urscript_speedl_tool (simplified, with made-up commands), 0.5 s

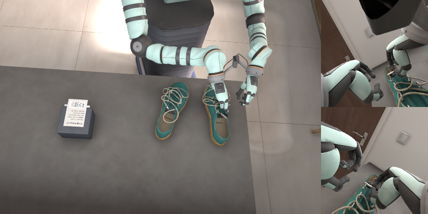R 308 907 389, 31 91 -26, -2 -27 -96, 0, tips 15 32 90, 16 43 91, 6 37 53. L 365 896 405, -35 83 -43, -8 43 90, 7, tips 14 -25 90, 15 -54 92, 6 -37 62. Base. Camera 1014, 6 92 39, 100 -6 0

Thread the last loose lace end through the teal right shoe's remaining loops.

right: speedl(in_tool([-0.014, 0.025, 0.013, -0.43, -0.34, -0.37]), a=5)
right: rq_move(255)
right: set_thumb([0.000, 0.000, 0.000])
right: set_index([0.000, 0.000, 0.000])
right: set_middle([0.000, 0.000, 0.000])
left: speedl(in_tool([-0.018, -0.017, 0.001, -0.30, 0.61, -0.15]), a=5)
left: rq_move(233)
left: set_thumb([0.000, 0.000, 0.000])
left: set_index([0.000, 0.000, 0.000])
left: set_middle([0.000, 0.000, 0.000])
set_base([0.000, 0.000, 0.000])
